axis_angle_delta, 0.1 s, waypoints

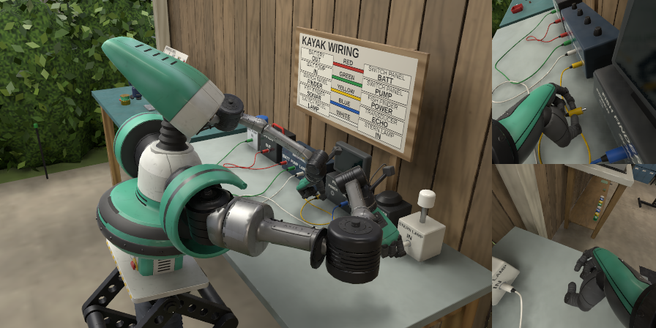R 516 -280 121, 38 19 -91, -1 -98 -20, 13, tips 17 27 106, 18 67 108, 6 43 74, -10 40 66, -21 39 59. L 621 143 30, 36 -16 -92, 7 -98 19, 2, tips 17 -34 106, 21 -57 107, 7 -46 62, -10 -43 56, -22 -42 50. Base. Camera -255 -940 805, 43 80 -42, 88 -48 -1

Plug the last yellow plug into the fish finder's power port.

right position: 0.0 0.0 -0.1; thumb: 0.0 -0.1 0.0; index: 0.0 0.1 0.0; middle: 0.0 0.0 -0.1; ring: 0.0 0.0 -0.1; little: 0.0 0.0 -0.1
left position: 2.4 0.0 -0.5; rotation: 0.02 -0.07 1.00 1.8; gripper: 0.0; thumb: 0.2 -1.3 -0.8; index: 0.1 1.4 -0.9; middle: 0.0 0.0 0.0; ring: 0.0 0.0 0.0; little: 0.0 0.1 0.1
base: 0.0 0.0 0.0
